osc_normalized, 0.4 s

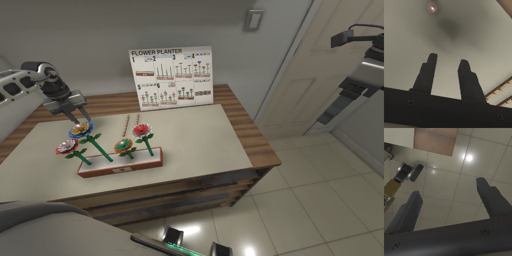R 440 -251 265, 0 0 -100, 76 -65 0, 78. L 382 583 82, 0 0 -100, 78 -63 0, 31. Base. Camera 116 20 469, 65 17 -74, 26 -97 0

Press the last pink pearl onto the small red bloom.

[0.000, 0.000, 0.000, 0.000, 0.000, 0.000, -0.43, 0.041, 0.364, -0.152, -0.001, -0.005, 0.413, 0.43, 0.000, 0.000, 0.000]
